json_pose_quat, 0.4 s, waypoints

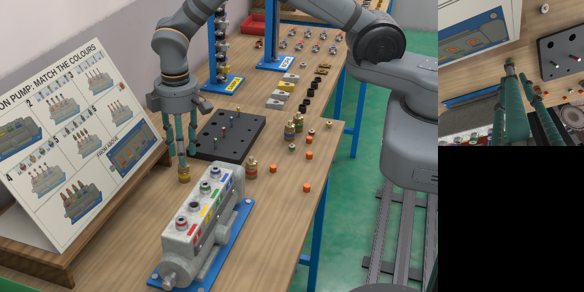R 613 76 844, 0 0 -100, 38 -93 0, 41. Base. Camera 182 950 1512, 30 -78 -56, -94 -34 -3
{"arm": {"position": [0.613, 0.076, 0.844], "rotation": [0.000, -0.981, -0.193, 0.000], "gripper": 0.041}, "base": [0.000, 0.000, 0.000]}

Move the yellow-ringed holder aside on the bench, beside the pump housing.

{"arm": {"position": [0.613, 0.076, 0.829], "rotation": [0.000, -0.996, -0.087, 0.001]}}
